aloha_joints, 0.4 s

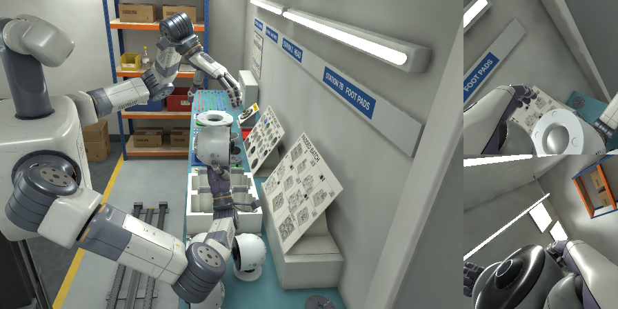R joints 56 21 -88 78 -137 -75 -2, 499 24 472, -31 5 95, 41 91 8, 96, tips 16 -22 118, 20 115 119, 3 114 121, -13 105 123, -28 107 101. L joints 95 24 -48 103 81 -98 32, 485 20 626, 5 -5 -100, -72 69 -7, 96, tips 15 23 117, 21 -116 117, 4 -117 119, -13 -118 115, -28 -111 97. Torso joints 856. Base. Camera 204 -817 929, 34 82 -47, 93 -36 4
[1.657, 0.416, -0.832, 1.804, 1.410, -1.712, 0.563, 1.00, 0.015, 0.023, 0.117, 0.021, -0.116, 0.117, 0.004, -0.117, 0.119, -0.013, -0.118, 0.115, -0.028, -0.111, 0.097, 0.976, 0.373, -1.543, 1.360, -2.389, -1.308, -0.027, 1.00, 0.016, -0.022, 0.118, 0.020, 0.115, 0.119, 0.003, 0.114, 0.121, -0.013, 0.105, 0.123, -0.028, 0.107, 0.101, 0.856, 0.000, 0.000, 0.000]

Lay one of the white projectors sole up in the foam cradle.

[1.583, 0.439, -0.852, 1.872, 1.376, -1.674, 0.578, 1.00, 0.015, 0.023, 0.117, 0.021, -0.116, 0.118, 0.004, -0.117, 0.119, -0.013, -0.118, 0.115, -0.029, -0.114, 0.094, 0.976, 0.374, -1.543, 1.364, -2.388, -1.306, -0.028, 1.00, 0.013, -0.005, 0.123, 0.019, 0.098, 0.124, 0.003, 0.105, 0.122, -0.011, 0.102, 0.123, -0.028, 0.107, 0.101, 0.856, 0.000, 0.000, 0.000]
